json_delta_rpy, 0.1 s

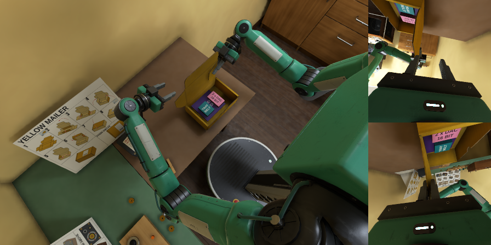R 530 -125 974, -1 86 -51, -100 0 3, 7. L 588 111 1038, -1 -87 -50, 100 0 -2, 54. Base. Camera 267 288 1694, 24 -18 -95, -72 -70 -6

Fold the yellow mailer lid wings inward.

{"right": {"grip": 0.00}, "left": {"position": {"x": -1.5, "y": -1.8, "z": -19.0}}}
